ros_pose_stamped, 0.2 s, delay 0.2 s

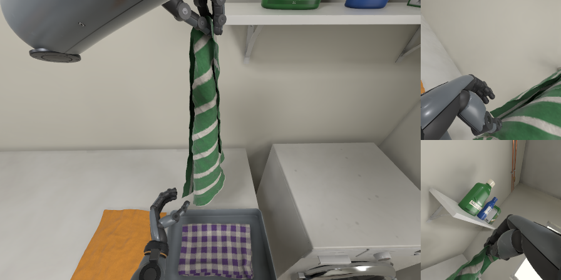R 502 60 1523, 37 -52 -77, 46 -62 64, 0, tips 14 43 124, 24 50 125, 6 52 126, -13 47 121. L 418 147 1056, 83 -56 -2, -56 -83 -1, 43, tips 17 -17 124, 26 -76 125, 6 -76 125, -15 -77 121. Base. Head 7 43. Camera 132 10 1595, 73 9 -68, 12 -99 0
right_pose: {position: {x: 0.5021, y: 0.0596, z: 1.5235}, orientation: {x: 0.894, y: 0.293, z: 0.102, w: 0.322}}
right_gripper: {position: 0.0000}
right_thumb: {thumb_x: 0.0139, thumb_y: 0.0430, thumb_z: 0.1239}
right_index: {index_x: 0.0237, index_y: 0.0503, index_z: 0.1249}
right_middle: {middle_x: 0.0056, middle_y: 0.0524, middle_z: 0.1257}
right_ring: {ring_x: -0.0126, ring_y: 0.0474, ring_z: 0.1208}
left_pose: {position: {x: 0.4184, y: 0.1472, z: 1.0558}, orientation: {x: 0.681, y: -0.211, z: 0.671, w: 0.203}}
left_gripper: {position: 0.0429}
left_thumb: {thumb_x: 0.0168, thumb_y: -0.0168, thumb_z: 0.1239}
left_index: {index_x: 0.0262, index_y: -0.0762, index_z: 0.1249}
left_middle: {middle_x: 0.0056, middle_y: -0.0761, middle_z: 0.1247}
left_ring: {ring_x: -0.0152, ring_y: -0.0766, ring_z: 0.1211}
base: {forward: 0.0000, left: 0.0000, turn_left: 0.000}
head: {pan: 0.121, tilt: 0.751}

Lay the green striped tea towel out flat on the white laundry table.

right_pose: {position: {x: 0.5018, y: 0.0596, z: 1.5240}, orientation: {x: 0.895, y: 0.292, z: 0.102, w: 0.322}}
right_thumb: {thumb_x: 0.0209, thumb_y: 0.0742, thumb_z: 0.1090}
right_index: {index_x: 0.0219, index_y: 0.0313, index_z: 0.1165}
right_middle: {middle_x: 0.0056, middle_y: 0.0410, middle_z: 0.1203}
right_ring: {ring_x: -0.0130, ring_y: 0.0474, ring_z: 0.1208}
left_pose: {position: {x: 0.4365, y: 0.1344, z: 1.0597}, orientation: {x: 0.680, y: -0.214, z: 0.671, w: 0.205}}
left_gripper: {position: 0.0408}
left_thumb: {thumb_x: 0.0168, thumb_y: -0.0181, thumb_z: 0.1239}
left_index: {index_x: 0.0262, index_y: -0.0755, index_z: 0.1249}
left_middle: {middle_x: 0.0056, middle_y: -0.0755, middle_z: 0.1247}
left_ring: {ring_x: -0.0153, ring_y: -0.0759, ring_z: 0.1211}
head: {pan: 0.121, tilt: 0.750}
